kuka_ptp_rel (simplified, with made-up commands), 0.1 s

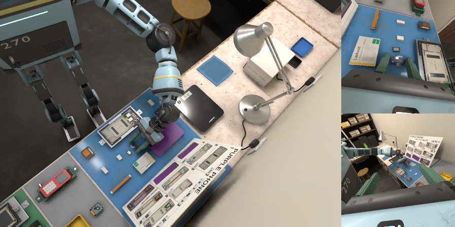R joints 37 52 15 128 -64 75 -23, 376 -241 396, 29 92 -27, 95 -31 -2, 110. L joints 71 39 -73 67 -59 54 -80, 558 172 19, 9 -77 -63, -99 -13 1, 43. Torso joints 478. Base. Camera 810 57 1027, -28 29 -91, 50 86 12

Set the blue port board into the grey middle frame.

L: PTP_REL {A1 -0.07, A2 -0.09, A3 0.11, A4 -0.25, A5 0.23, A6 0.21, A7 -0.15}
L: GRIP(32.7)
